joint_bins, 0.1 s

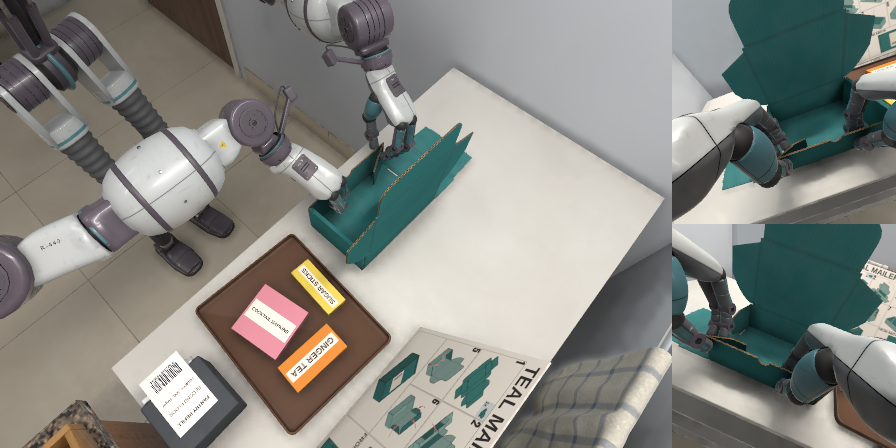R joints 67 26 -78 108 12 -77 94, 656 88 44, 12 25 -96, 98 -16 8, 0, tips 22 49 152, 27 65 154, 7 65 154. L joints 34 35 -16 108 40 -72 23, 683 230 73, -3 -24 -97, -99 13 0, 13, tips 21 -43 151, 30 -78 154, 6 -75 153. Torso joints 514. Base. Camera 915 -289 820, -25 37 -89, 83 55 0

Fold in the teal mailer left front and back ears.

128 128 128 128 128 127 128 0 128 128 128 128 128 128 128 128 128 129 130 132 126 133 125 129 95 127 130 128 128 123 128 128 125 128 128 128 128 128
